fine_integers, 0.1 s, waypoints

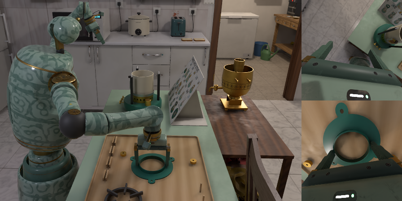R 400 -528 25, 1 0 -100, -91 41 0, 110. L 415 342 346, 42 0 -91, -1 -100 0, 110. Base. Camera 41 -1369 705, 35 84 -41, 92 -38 1
40025,-52807,2546,-17096,26281,-26,11000,41463,34161,34630,30670,-157,6798,11000,0,0,0

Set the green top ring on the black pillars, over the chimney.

39967,-52792,2275,-17140,26356,23,11000,41453,34177,34619,30693,-155,6674,11000,-23,-24,0
